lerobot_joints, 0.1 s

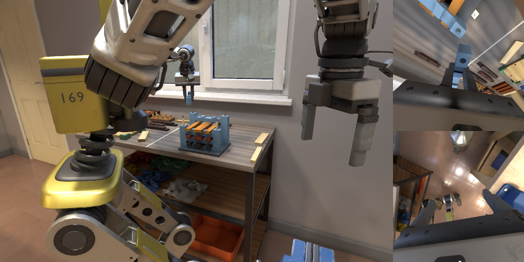R joints -33 131 29 112 -61 69 -141, 398 -284 231, 0 0 -100, 0 -100 0, 110. L joints 80 104 -76 133 -100 95 -75, 273 444 192, 6 25 -97, -97 23 0, 21. Torso joints 300. Base. Camera 86 -614 402, 19 93 -33, 98 -21 -4
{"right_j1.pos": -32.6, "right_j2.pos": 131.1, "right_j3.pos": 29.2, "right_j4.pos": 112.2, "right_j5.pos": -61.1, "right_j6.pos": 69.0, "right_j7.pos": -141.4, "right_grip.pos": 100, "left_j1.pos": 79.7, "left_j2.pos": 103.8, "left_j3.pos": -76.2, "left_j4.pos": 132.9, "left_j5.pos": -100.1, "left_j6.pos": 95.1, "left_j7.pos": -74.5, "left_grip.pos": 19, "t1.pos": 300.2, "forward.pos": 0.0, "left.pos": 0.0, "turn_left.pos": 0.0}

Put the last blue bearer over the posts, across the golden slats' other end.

{"right_j1.pos": -32.7, "right_j2.pos": 131.1, "right_j3.pos": 29.2, "right_j4.pos": 112.2, "right_j5.pos": -61.1, "right_j6.pos": 69.0, "right_j7.pos": -141.5, "right_grip.pos": 100, "left_j1.pos": 80.4, "left_j2.pos": 96.3, "left_j3.pos": -72.6, "left_j4.pos": 133.7, "left_j5.pos": -96.2, "left_j6.pos": 103.3, "left_j7.pos": -57.9, "left_grip.pos": 0, "t1.pos": 300.2, "forward.pos": -0.3, "left.pos": -0.1, "turn_left.pos": 0.0}
